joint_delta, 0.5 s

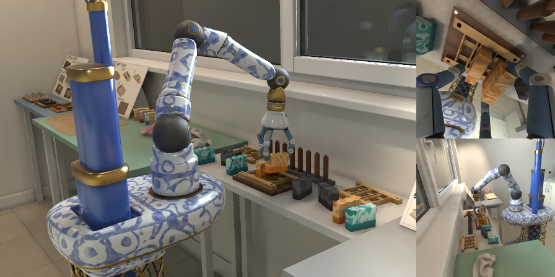R joints -49 37 -61 111 35 62 61, 449 12 108, -13 0 -99, -1 -100 0, 86, tips 0 -50 146, 45 25 147, -45 25 147. Torso joints 457. Base. Camera -615 -1195 627, 53 80 -27, 82 -57 -5

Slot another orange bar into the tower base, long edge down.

R500506506507509486495485t500500500i487499498m513499499 B500500500
